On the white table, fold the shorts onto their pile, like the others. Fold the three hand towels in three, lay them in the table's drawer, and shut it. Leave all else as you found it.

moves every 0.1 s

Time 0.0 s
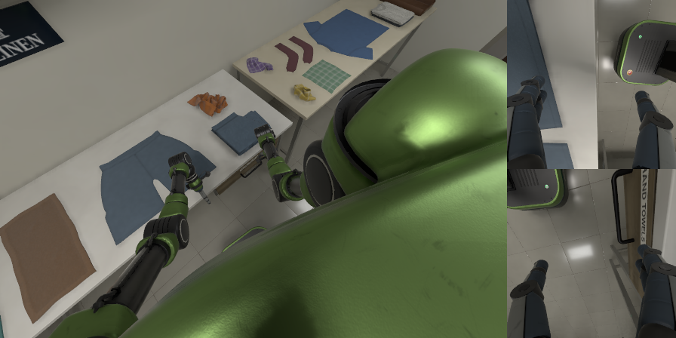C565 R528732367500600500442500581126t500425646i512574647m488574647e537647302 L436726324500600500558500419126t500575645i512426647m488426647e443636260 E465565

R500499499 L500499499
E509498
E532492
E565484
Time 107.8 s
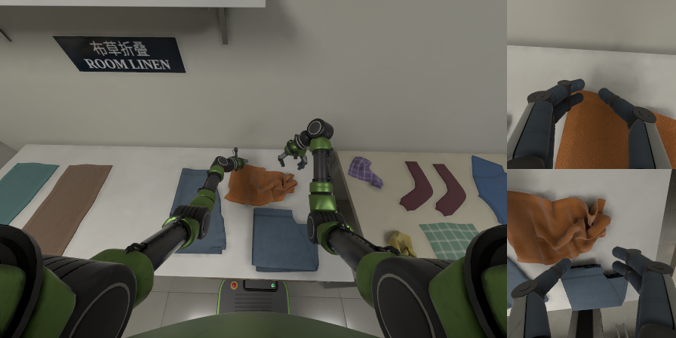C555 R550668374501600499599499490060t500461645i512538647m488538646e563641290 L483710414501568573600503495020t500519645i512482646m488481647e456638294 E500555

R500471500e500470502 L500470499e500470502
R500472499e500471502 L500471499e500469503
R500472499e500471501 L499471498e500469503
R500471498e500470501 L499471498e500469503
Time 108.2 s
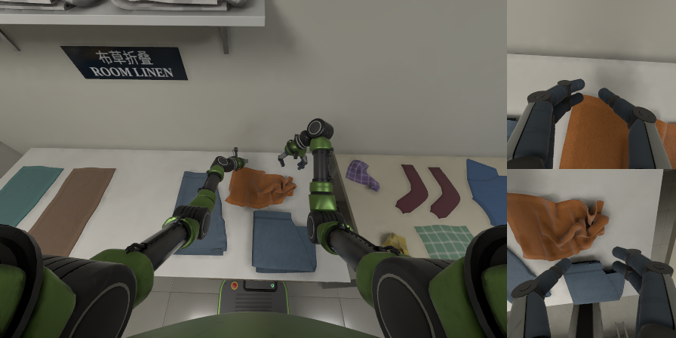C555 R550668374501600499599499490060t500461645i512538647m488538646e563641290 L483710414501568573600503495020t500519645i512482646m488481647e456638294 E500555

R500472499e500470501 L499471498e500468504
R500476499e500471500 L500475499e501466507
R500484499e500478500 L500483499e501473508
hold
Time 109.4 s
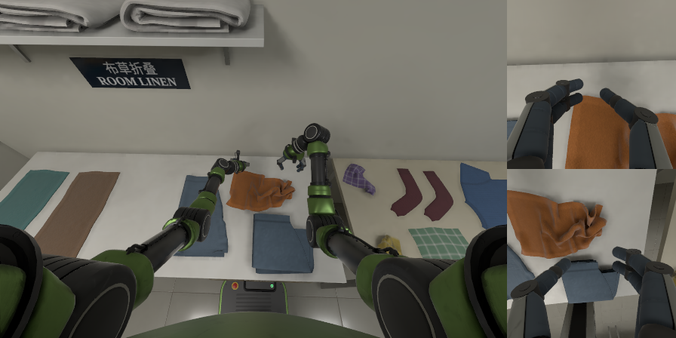C555 R550674373505600503600495498061t500461645i512538647m488538646e562642288 L486712410505567574599509486025t500522645i512479646m488480646e456639292 E500555

R493522493507483492500 L518502473501519511500t500504500i500496500m500496500
R493525492508481491500 L518504470501521512500m500497500
R492525491508480491500t500499500i500501500 L516504468501521513500t500504500i500496500m500496500
R492525490508479491500 L514505466500521513500
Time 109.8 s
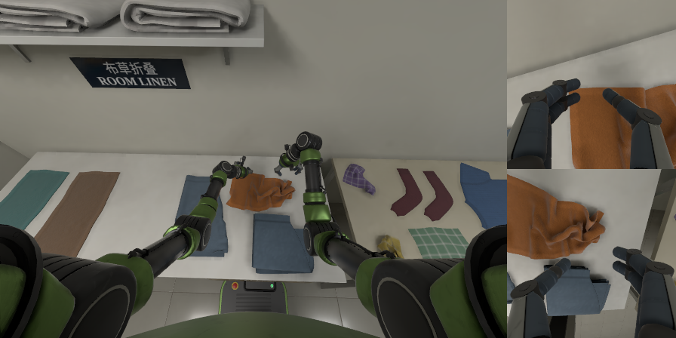C555 R548681371513598513597485517062t500460645i512539647m488539646e560645283 L491713401512568573591521465033t500526645i512475647m488476646e457642287 E500555

R492524490507479492500t500498500i500501500m500501500 L512505465500521514500t500504500i500496500m500496500
R491524489507478492500 L510505464499521514500
R491523489506478492500i500501500 L507505463499520514500t500504500i500497500m500496500
R491523487506477492500m500501500 L504505464499519514500
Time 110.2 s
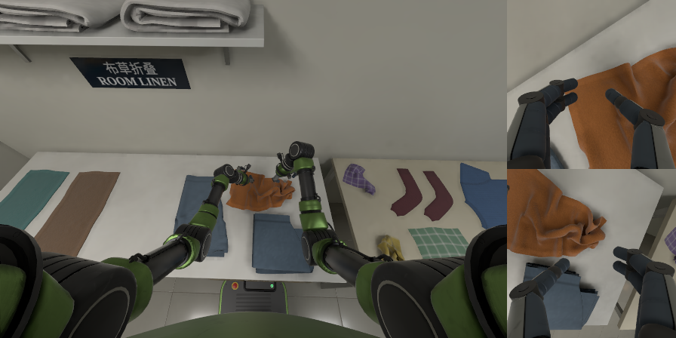C555 R545689368517596524589475538064t500459645i512540647m488539646e558647277 L495715391518570569577534446041t500530645i512472647m488472647e457646280 E500555

R490522487506477492500i500501500 L502505463499519515500t500504500i500496500m500496500
R490522486505477492500m500501500 L500504463498518515500i500497500
R490521485505477492500t500499500i500501500m500501500 L498504463498517515500t500504500i500496500m500496500
R490520484504476493500i500501500 L495503463497516515500
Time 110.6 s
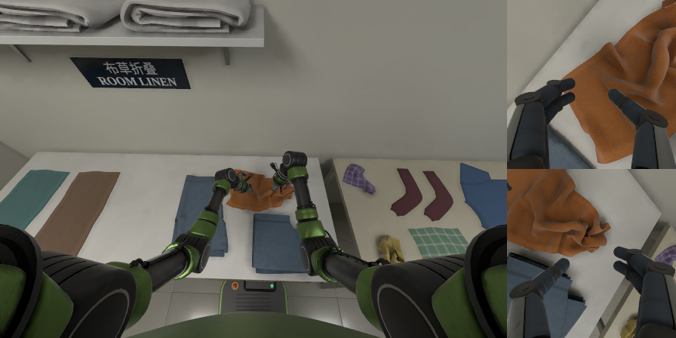C555 R542696365518592534575465557065t500459645i512540647m488540646e557649271 L495717379519574564559544432049t500534645i512468647m488468647e457648273 E500555

R490520484504476493500m500501500 L493503464497516515500t500503500i500496500m500496500
R490519483503476494500i500501500m500501500 L491501464497515515500
R490519482503476494500t500499500 L489501464496514515500t500503500i500496500m500496500
R490518481502476494500i500501500m500501500 L487499465496513515500
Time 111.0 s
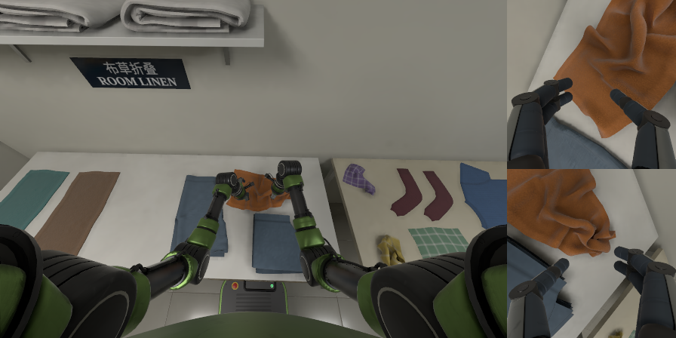C555 R539702360514590541555458572066t500458645i512541647m488541646e557651265 L492718368517579558539549422055t500537645i512464647m488464647e456651267 E500555

R490518480502476494500t500499500i500501500m500501500 L485499465496513515500t500504500i500496500m500496500
R489518479502476494500i500501500 L484498465496512515500
R490518478501476494500t500499500i500501500m500501500 L482497466496512515500t500504500i500496500m500496500
R490518477501476494500i500501500 L481495466496511515500
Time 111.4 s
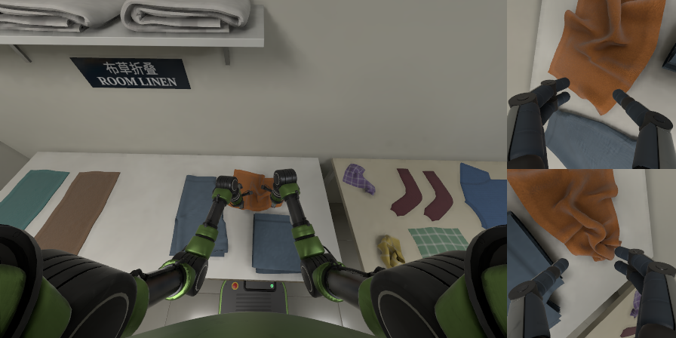C555 R536708354509588546532454583068t500457645i512542647m488542646e557653260 L487717358511584553520550416063t500541645i512460647m488460647e455652260 E500555

R491517477500476494500 L480493467495510515500t500503500i500497500m500497500
R492516478500478495500 L481493469495508514500
R493514479499480496500t500499500i500501500m500501500 L482492472496507512500t500502500i500498500m500498500
R495511483499484497500 L485494477497505510500
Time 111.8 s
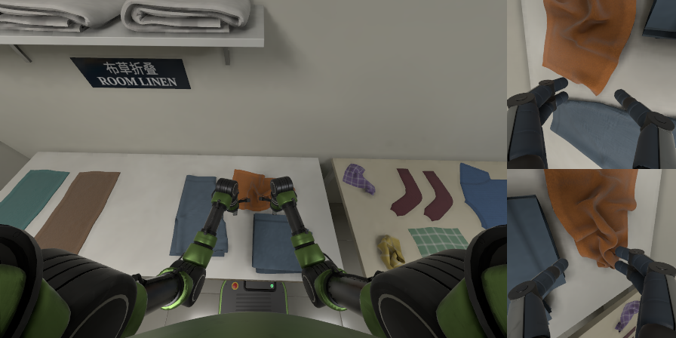C555 R533713348502588547509453588069t500456645i512542647m488542646e557653254 L481715348503587548505548413068t500543645i512458647m488458647e454653254 E500555

R496508487499487497500 L488495483498504508500
R497505491 L493497489498502505500
hold
hold
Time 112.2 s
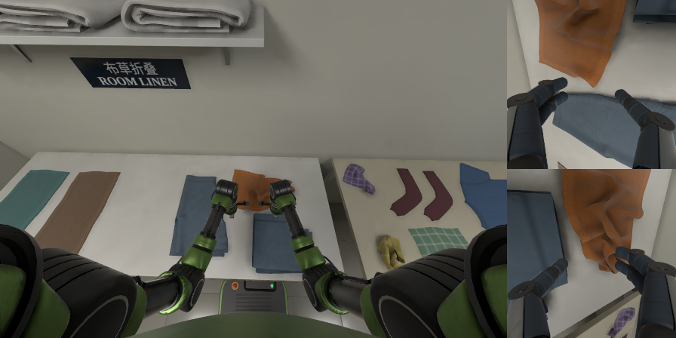C555 R532715345500588547500453588069t500456645i512543647m488542646e558654252 L479715345500588547500547412069t500544645i512458647m488458647e454654252 E500555

hold
L500499499
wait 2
B500505500
B499515499
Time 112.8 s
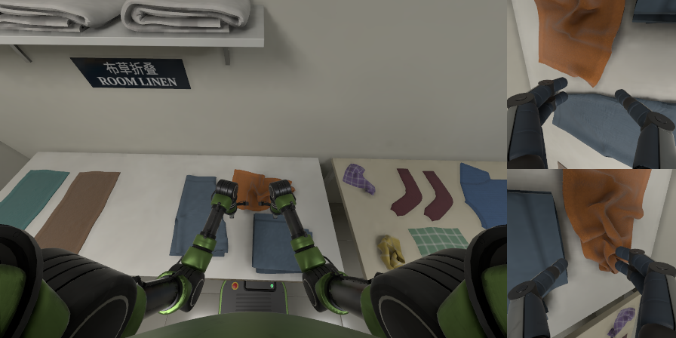C555 R532715345500589547500453589069t500456645i512543647m488542646e557654252 L478715345500589546500546411069t500544645i512458647m488458647e453654252 E500555

B498527498
B497537498
B497546498
B497554498
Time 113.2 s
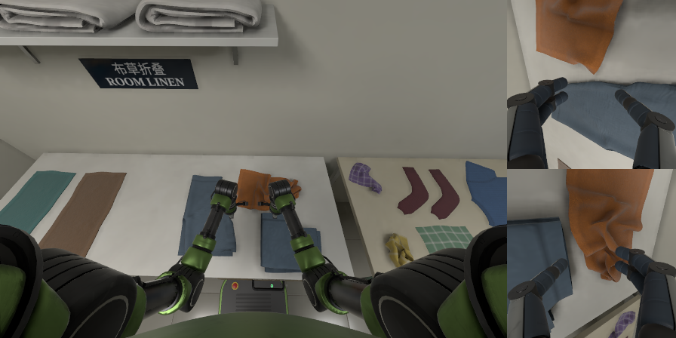C555 R531715345500589547500453589069t500456645i512543647m488542646e556654252 L477715345499589546500546411069t500544645i512458647m488458647e452654251 E500555

B496560497
B496564497
B496566497
B496566497
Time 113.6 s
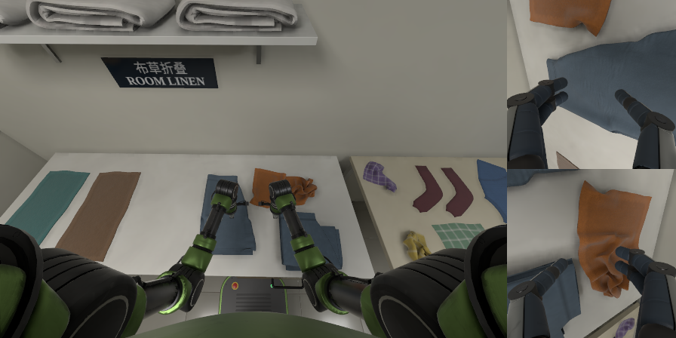C555 R532715345500589547500453589069t500456645i512543647m488542646e558654252 L478715345500589546501546411069t500544645i512458647m488458647e453654252 E500555

R500499499 B495564497
B496561497
B497556497
B497549497
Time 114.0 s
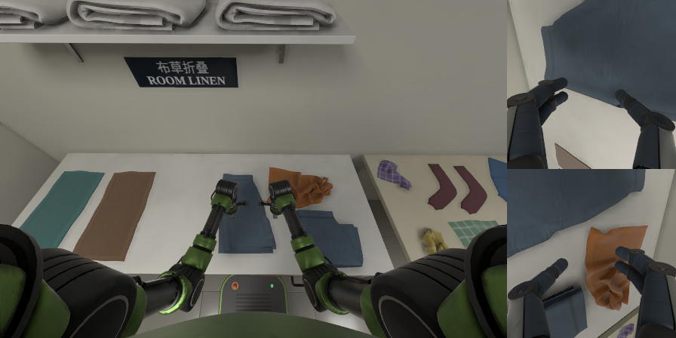C555 R533715345500588547500453588069t500456645i512543647m488542646e559654252 L479715345500589547501547411069t500544645i512458647m488458647e455654252 E500555

B497540498
B498530499
B499520499
hold
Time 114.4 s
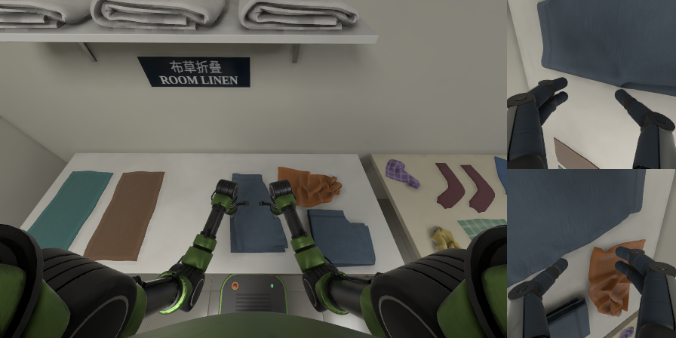C555 R534715345500588547500453588069t500456645i512543647m488542646e560654252 L480715345500589546501546411069t500544645i512458647m488458647e455654252 E500555

hold
hold
R501502500498500500500 L502501500498500500500 B500501500
R498504500496500500500 L499504500496500500500
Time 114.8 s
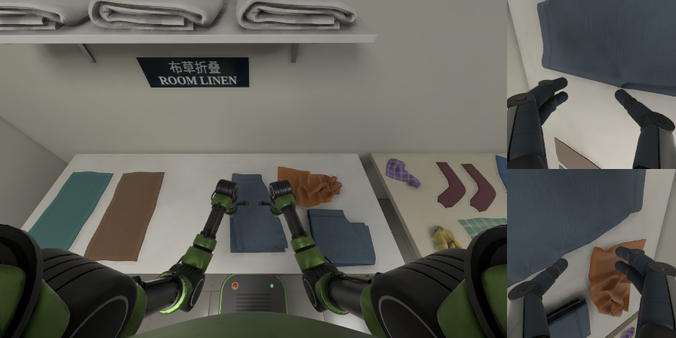C555 R532715345500589546500454589069t500456645i512543647m488542646e556654252 L478715345500589546500546411069t500544645i512458647m488458647e452654252 E500555

R496507501494500500500 L498508501494500500500
R495511502491500500500 L498512502491500500500
R497515503488500500500 L501515503488500500500
R498517504486500500500 L503517504486500500500
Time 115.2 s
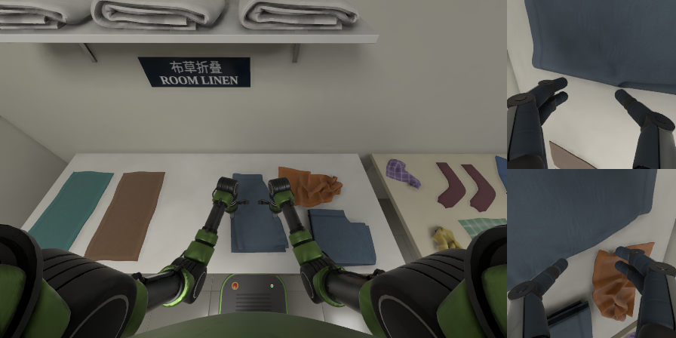C555 R532718346500592539500461592069t500456645i512543647m488542646e557653258 L479718346500592539500539408069t500544645i512457647m488458647e456653258 E500555

R499519504485500500500 L503519504485500500500
R498520503484500500500 L502520503484500500500
R498521503484499500500 L501521502484500500500
R498521502484499501500 L500521502484500500500
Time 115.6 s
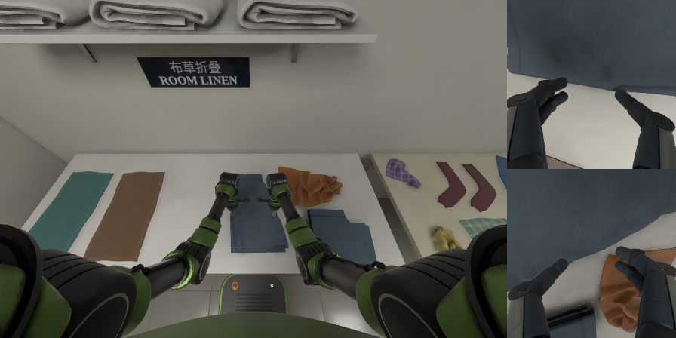C555 R531725347500597523500477597069t500456645i512543647m488542646e553650269 L479725346500597523500523403069t500544645i512457647m488457647e457650268 E500555

R499524502484500501500 L500524502484500500500
R500526501485500500500 L500527501485500500500
R500528501487500500500 L500528501487500500500
R500527500489500500500 L500527500489500500500
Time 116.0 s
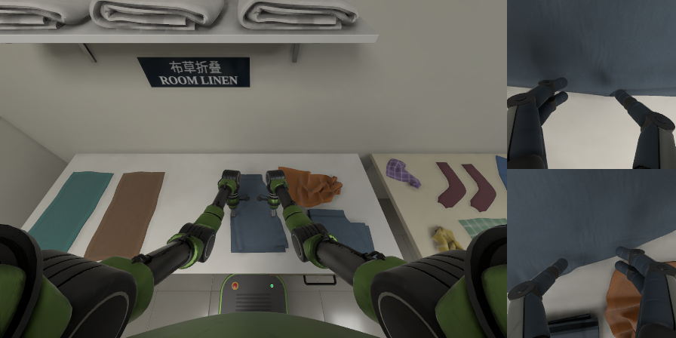C555 R531733347500600506499494600069t500456645i512543647m488542646e550644283 L479733347500600506500506400069t500544645i512457647m488457647e461644282 E500555

R500523499 L500522499
R500517498 L500517498
R500510497 L500510497
hold
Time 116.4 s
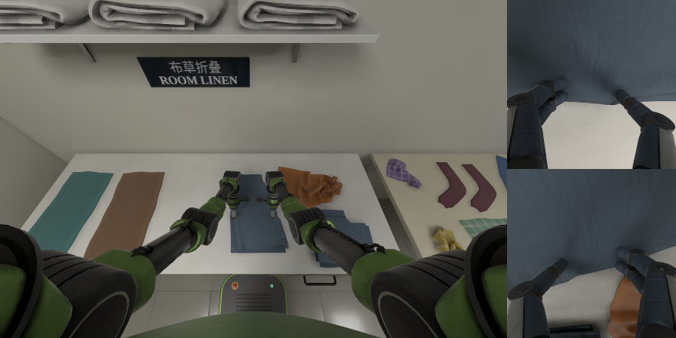C555 R531740346500600500500500600069t500456645i512543647m488542646e548638292 L479739346500600500501500400069t500544645i512457647m488457647e462639291 E500555

L500501498
hold
hold
hold
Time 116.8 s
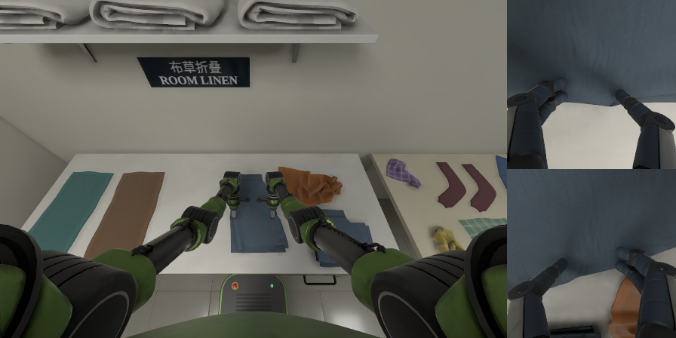C555 R531740347500600500500500600069t500456645i512543647m488542646e548638293 L479740346500600500501500400069t500544645i512457647m488457647e463638292 E500555

hold
R500501499 L500500499
R500502498 L500502498
R500504499 L500504498
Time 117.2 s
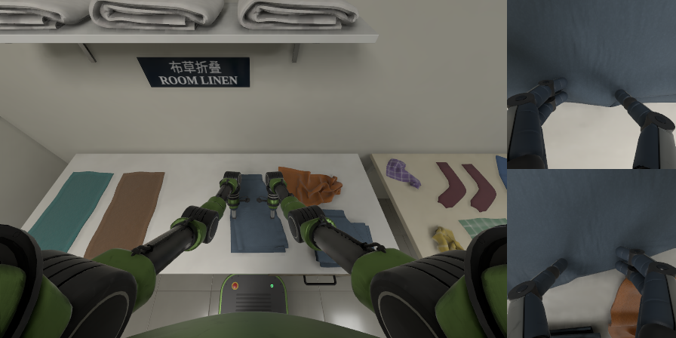C555 R531741347500600500500500600069t500456645i512543647m488542646e548638293 L479740347500600500501500400069t500544645i512457647m488457646e463638292 E500555

R500504498 L500504498
R500504499 L500504499
R500504499 L499504498
R500504499 L499504499
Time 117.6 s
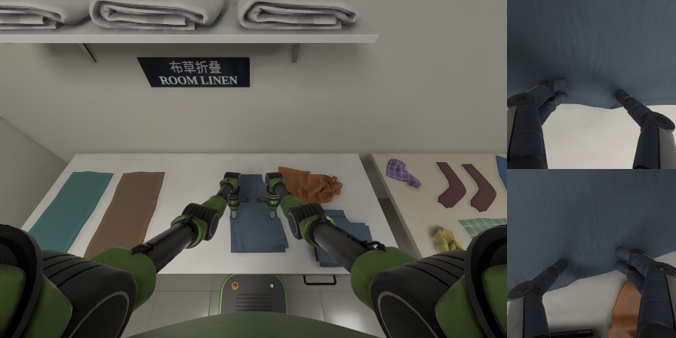C555 R530742347500600500500500600070t500456645i512543647m488542646e547636295 L479742347500600500500500400069t500544645i512457647m488457646e463637294 E500555

R500504498 L499504498
R500504498
Rt500500501m500501501 L500502498i500499500
Lm500499501
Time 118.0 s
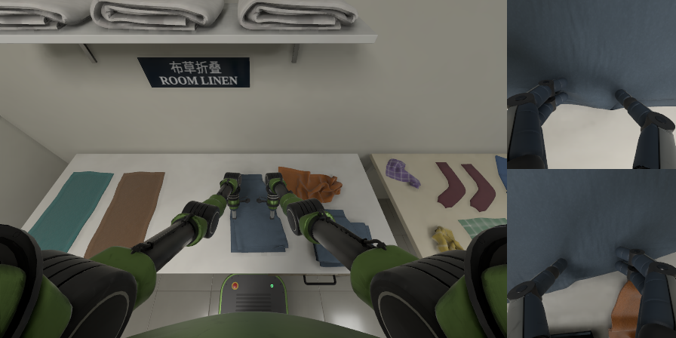C555 R530743348500600501500499600070t500455645i512542646m488542646e547634299 L479743348500600501501501400069t500544645i512458646m488458646e463636297 E500555

R501502498i500500501m500500501 Lt500499500i500500501m500500501
Rt500507500i500495500m500496500 Lt500494500i500504500m500504500
R501501497t500514498i500491499m500491499 Lt500490500i500508500m500508500
Rt500520497i500487499m500487499 Lt500487499i500509499m500509499
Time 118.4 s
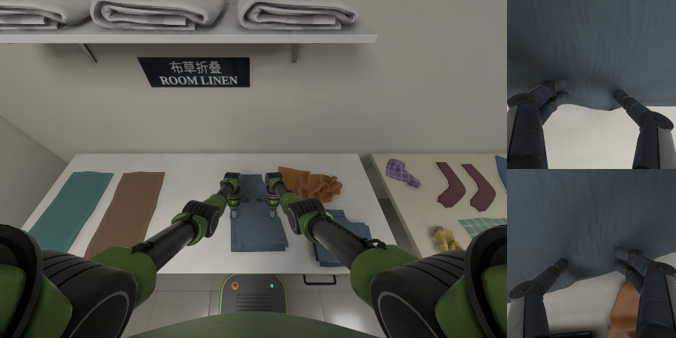C555 R530743348500600501500499600062t500460645i512539646m488539646e547634299 L480743348500600501501501400062t500540645i512460646m488460646e464636297 E500555

Rt500517498i500487499m500487499 L499502497i500509500m500509500
R500502496t500509499i500490500m500490499
Rt500504500i500493500m500493500 L499501496t500497500i500505500m500505500
Rt500501501
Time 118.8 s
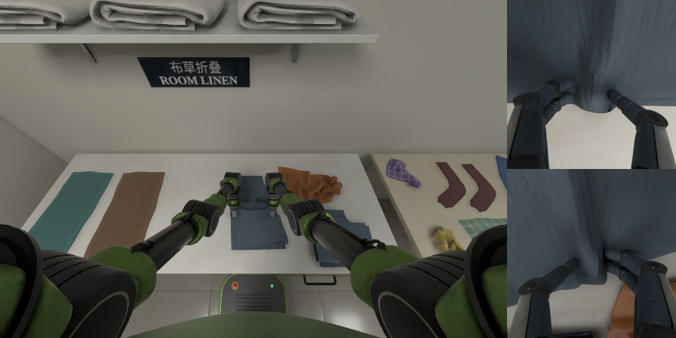C555 R530743348500600501500499600036t500474643i512527645m488527645e547635298 L480743348500600501500501400047t500531644i512467646m488467646e464635297 E500555

Rt500500501i500497501m500498501
Rt500497501i500501501m500501501 Lt500501501i500501501m500501501
R501502496t500492501i500507501m500507501 Lt500504501i500498501m500498501
Rt500489501i500510501m500510501 Lt500506501i500496501m500496501
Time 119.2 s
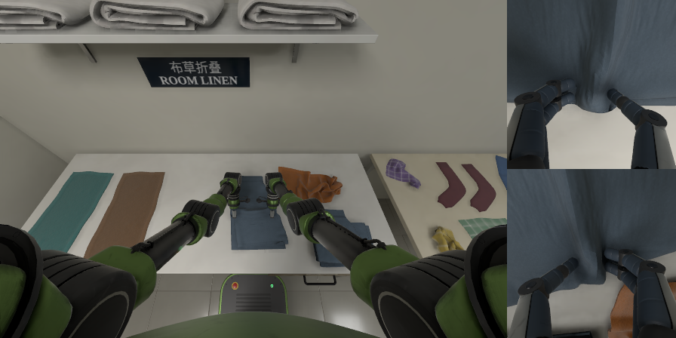C555 R530743348500600501500499600040t500470645i512528645m488527646e547634298 L480743347500600501500501400048t500533645i512468647m488467646e464635297 E500555

Rt500490501i500511501m500511501 Lt500506500i500495500
Rt500491501i500510501m500510501 Lt500506500i500495500m500496500
R501502497t500493501i500509502m500509501 Lm500496500
Rt500494501i500508502m500508501 L499502498i500496501m500496501
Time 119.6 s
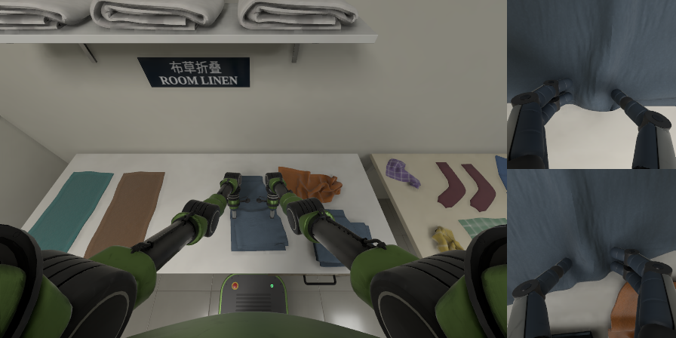C555 R530743348500600501500499600057t500462645i512535646m488536646e547634299 L480743347500600501500501400056t500538645i512464646m488464646e464635297 E500555

Rt500499500i500503501m500503501 Li500499500m500498501
R501502496t500508499i500495500m500494500 Lt500493499i500505499m500505500
Rt500518496i500488498m500486498 Lt500485498i500511499m500511499
Rt500525493i500481496m500479496 Lt500478495i500516497m500516497
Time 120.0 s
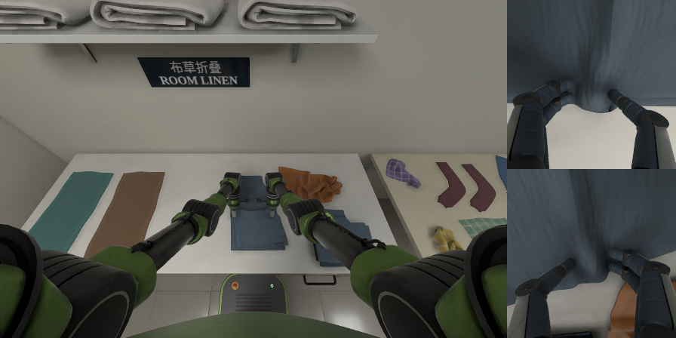C555 R530743348500600501500499600040t500473643i512529645m488530645e547634298 L479743348500600501500501400042t500529644i512470646m488470645e464635297 E500555

Rt500521494i500482496m500482496 L499502497t500482496i500515498m500515498
Rt500510499i500489499m500489499 Lt500491498
Rt500501502i500496501m500496501 Lt500498501i500505500m500505500
R500501497t500497503i500500502m500500502 L500501496t500501502i500502501m500502501
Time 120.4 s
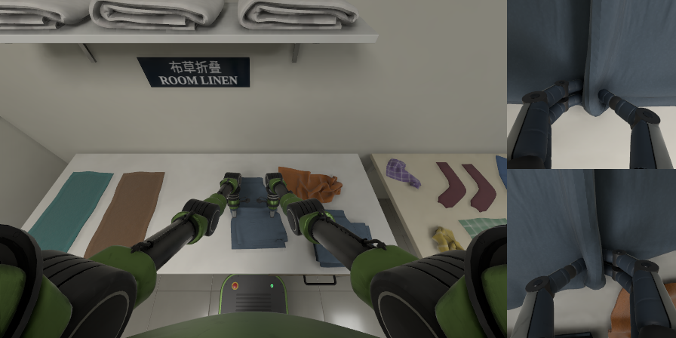C555 R530743347500600501500499600015t500485642i512517643m488517644e547635298 L479743347500600501501501400021t500518642i512480644m488479644e464635297 E500555

Rt500497503i500500502 Lt500502502i500500501m500500501
Rt500497502i500501502m500501502 L500502496t500503502i500500501m500500501
R501503496t500497502i500502502m500502502 Lt500503502m500500501
R501503496 Li500499501m500499501
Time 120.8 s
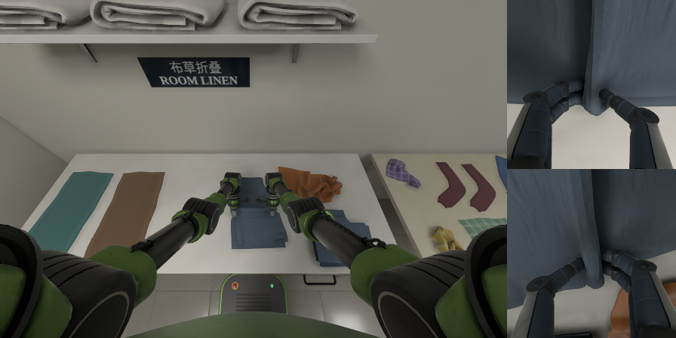C555 R530743348500600501500499600016t500483643i512516644m488516645e547633300 L480743348500600501501501400023t500520644i512480645m488479645e464634298 E500555

Lt500503501
R501502496t500495502i500505502m500505502 Lt500505501i500497501m500497501
Rt500490502i500510502m500510502 L499502496t500509502i500494502m500494502
Rt500487502i500513502m500513502 Lt500510502i500491502m500491502
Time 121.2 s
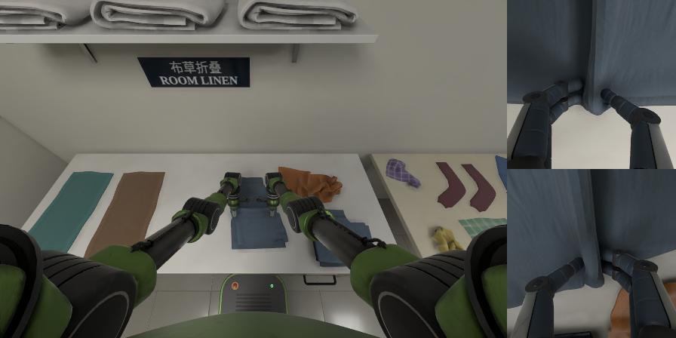C555 R530743348500600501500499600023t500479644i512519645m488519645e547633300 L480743348500600501501501400028t500524644i512478646m488478645e464634299 E500555

R501502496t500487501i500513502m500513502 Lt500510501i500491501
Rt500489501i500512502m500512501 Lt500508501i500491501m500491501
Rt500491501i500511502m500510501 Lt500507501i500492501m500492501
R501502497t500493501i500510502m500509501 Li500493501m500492501
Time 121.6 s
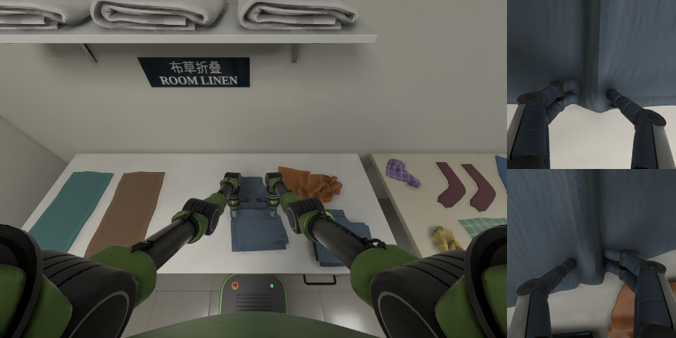C555 R530743348500600501500499600044t500469645i512528646m488530646e547634299 L479743348500600501501501400042t500531645i512471646m488471646e464635298 E500555

Rt500497501i500505502m500504502 Lt500503501i500497501m500496501
Rt500509499i500495500m500494500 L499502497t500493499i500505500m500505500
Rt500521494i500485497m500484497 Lt500484496i500513498m500512498
R501502496t500530488i500477493m500476493 Lt500475491i500519495m500519495
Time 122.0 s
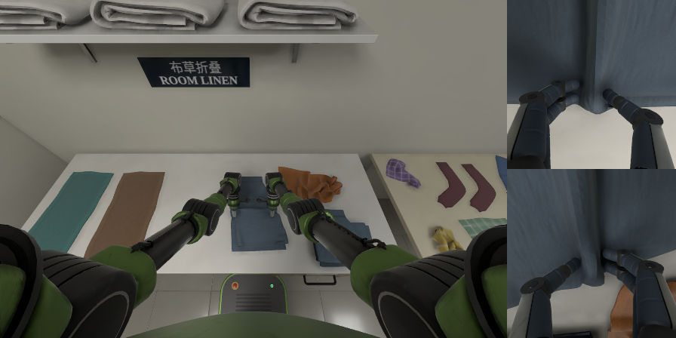C555 R530743348500600501500499600024t500481642i512521644m488522644e547634299 L479743347500600501501501400027t500521643i512477645m488477645e464635298 E500555

Rt500524490i500480494m500480494 Lt500479492i500518495m500517495
R500500496t500510497i500489498m500489498 Lt500489497i500511498m500511498
R500500497t500502502i500495501m500496501 L500500497t500499502i500503501m500503501
R500502497t500498503i500499502m500499502 L500501498t500503504i500499502m500499503
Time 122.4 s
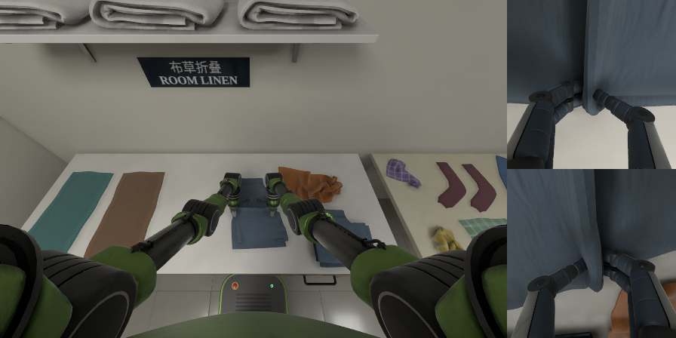C555 R530743347500600501500499600009t500488641i512513643m488513644e547634298 L479743347500600500501500400007t500511641i512487644m488487643e464635297 E500555

Rt500498503m500500502 Lt500504503
Rt500498502i500501502m500502502 Lt500504503i500498502m500498502
Rt500498502i500502502
R501502496t500496502i500504502m500504502 Lt500505502i500496502m500496502
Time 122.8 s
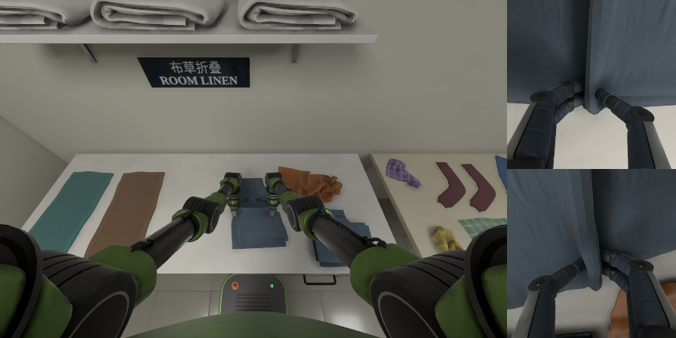C555 R530743348500600501500499600010t500486643i512513644m488513644e546633301 L480743348500600501501501400009t500513643i512487645m488487644e464634299 E500555

Rt500492502i500507502m500508502 Lt500508502i500492502m500492502
Rt500490502i500510502m500510502 Lt500511503i500490502m500490503
Rt500490502i500510502m500510502 Lt500510503i500490502m500489503
R501502497t500491502i500509502m500509502 Lt500509502i500490502m500490502
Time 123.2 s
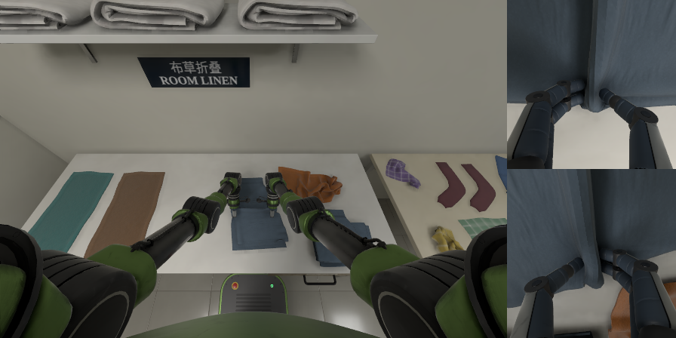C555 R530743348500600501500499600023t500480644i512519645m488519645e547633300 L480743348500600501501501400022t500520645i512481645m488482645e464634299 E500555

Rt500492502i500508502m500508501 Lt500508502i500491502m500490502
Rt500492503i500508503m500507502 L499502497t500508502i500492502m500491502
Rt500495502i500505502m500504502 Lt500504501i500496501m500495502
Rt500506498i500496499m500494499 Lt500494499i500504500m500503500
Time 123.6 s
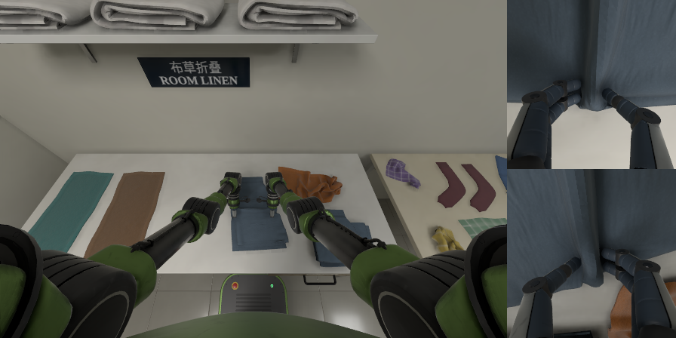C555 R530743348500600501500499600030t500476645i512523646m488524646e547634299 L480743348500600500500500400030t500524645i512477646m488477646e464634299 E500555

R501502496t500516494i500487496m500486496 Lt500485495i500512497m500511497
Rt500522491i500483494m500482494 Lt500477490i500518494m500517494
Rt500520491i500483494m500483494 Lt500478490i500518493m500518494
R500500497t500514494i500488496m500488496 Lt500487495i500512496m500512497
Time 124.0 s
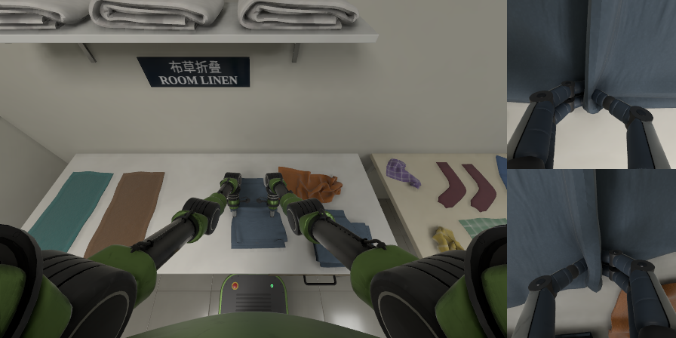C555 R531743347500600500500500600006t500489640i512512643m488512643e547634297 L479743347500600500501500400001t500508639i512489642m488489642e464634297 E500555

R500501497t500509497i500492499m500492498 L499500496t500495499i500506499m500506499
R500502497t500506499i500495500m500495499 L499501496t500498501i500502501m500502501
Rt500504500i500497500m500497500 Lt500501502i500500501m500500501
Rt500501501i500499501m500499501 L499503497t500502502i500499501m500499501
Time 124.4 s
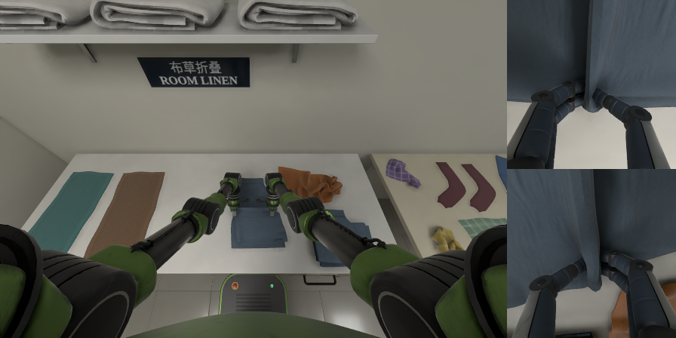C555 R530744348500600501500499600007t500488642i512512643m488512644e547633300 L479743347500600501501501400003t500509642i512489644m488488644e464634298 E500555

Rt500500501i500501501m500500501 Lt500503502i500499501m500499501
Rt500498502i500502502m500501502 Lt500504502i500498502m500498502
Rt500500501i500501502 L499502497t500504502i500497502
Rm500500501 Lt500505502m500497502
Rt500503499i500499500m500499500 Lt500506503i500495502m500495503
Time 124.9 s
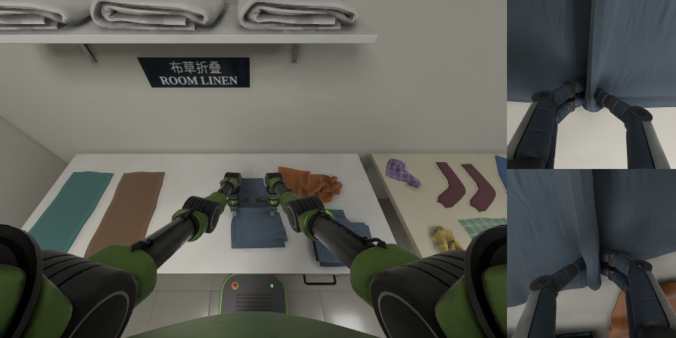C555 R530743348500600501500499600008t500487643i512512644m488512645e546633300 L479743348500600501501501400006t500512643i512489645m488489644e464633299 E500555

Rt500508497i500495499m500494499 Lt500500501i500500501m500499501
R501502497t500510496i500493498m500493498 Lt500494498i500504499m500503499
Rt500511496m500492498 L499502496t500490496i500507498m500506498
Rt500514494i500490497m500490496 L499502496t500489495i500509497m500508498
Rt500522488i500483493m500483493 Lt500482491i500514494m500514495
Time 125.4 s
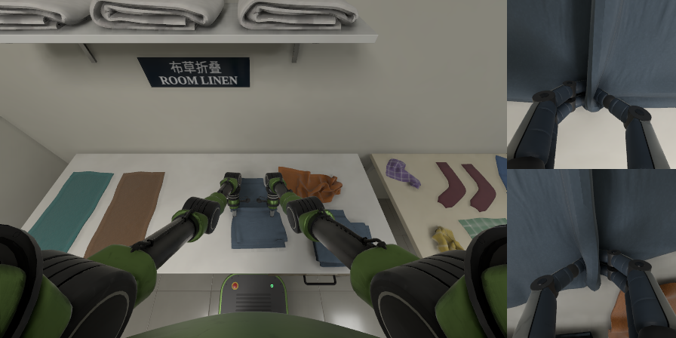C555 R530743348500600501500499600006t500488643i512511644m488511644e547634299 L479743348500600501501501400003t500510642i512490644m488490644e464634298 E500555

R500501496t500524487i500482493m500482492 Lt500480489i500517493m500516493
Ri500482492 Lt500478488i500518492m500517492
R500502496t500524486m500481491 Lt500478487m500518492
Ri500482492 Li500518491
